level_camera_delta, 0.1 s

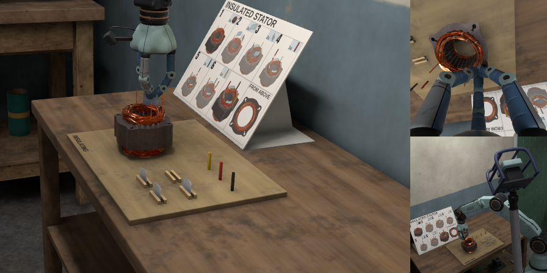R -91 418 1293, 0 100 0, 33 0 94, 0, tips 0 -9 146, 6 3 146, -6 3 146. Base. Camera 1349, 2 37 93, 100 -5 0

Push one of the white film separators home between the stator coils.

R500500500t500506497i492496496m508496496
